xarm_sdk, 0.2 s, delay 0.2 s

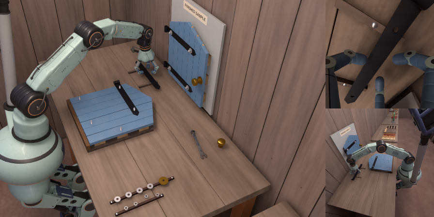R 603 214 21, 7 0 -100, 100 0 7, 50, tips 0 -33 134, 28 17 134, -29 16 134. Base. Camera -29 -1202 1070, 35 68 -65, 89 -45 2
arm.set_servo_cartesian([603.1, 214.4, 21.3, 175.7, 0.0, 89.9])
arm.set_gripper_position(297)
arm.move_thumb(0.0, -32.6, 133.6)
arm.move_index(28.4, 16.6, 133.8)
arm.move_middle(-28.5, 16.5, 133.7)
base.move(0.0, 0.0, 0.0)

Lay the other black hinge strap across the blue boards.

arm.set_servo_cartesian([602.9, 214.2, 7.8, 175.7, 0.0, 89.9])
arm.set_gripper_position(296)
arm.move_thumb(0.0, -32.4, 133.1)
arm.move_index(28.3, 16.5, 133.3)
arm.move_middle(-28.2, 16.4, 133.0)
